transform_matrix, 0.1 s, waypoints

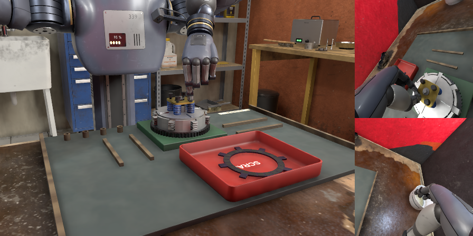R 461 -345 298, 0 0 -100, 92 -39 0, 96, tips 15 -12 123, 21 106 124, 4 106 125, -13 107 122, -28 104 102. L 465 61 107, 0 1 -100, -88 47 1, 0, tips 17 -37 124, 16 -58 125, 7 -44 64, -10 -41 57, -21 -41 52. Camera 1060 -233 268, -87 38 -31, 40 92 2
right matrix: 0.385 0.923 0.002 0.461 0.923 -0.385 0.000 -0.345 0.001 0.001 -1.000 0.298; gripper: 0.096; thumb: 0.015 -0.012 0.123; index: 0.021 0.106 0.124; middle: 0.004 0.106 0.125; ring: -0.013 0.107 0.122; little: -0.028 0.104 0.102
left matrix: -0.471 -0.882 -0.004 0.465 -0.882 0.471 0.010 0.061 -0.007 0.008 -1.000 0.107; gripper: 0.000; thumb: 0.017 -0.037 0.124; index: 0.016 -0.058 0.125; middle: 0.007 -0.044 0.064; ring: -0.010 -0.041 0.057; little: -0.021 -0.041 0.052

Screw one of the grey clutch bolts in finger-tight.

right matrix: 0.384 0.923 -0.002 0.461 0.923 -0.384 -0.004 -0.346 -0.004 -0.001 -1.000 0.296
left matrix: -0.852 -0.524 0.000 0.466 -0.524 0.852 0.001 0.060 0.000 0.001 -1.000 0.105; thumb: 0.016 -0.051 0.119; index: 0.018 -0.044 0.120; middle: 0.007 -0.045 0.063; ring: -0.010 -0.044 0.055; little: -0.021 -0.041 0.051
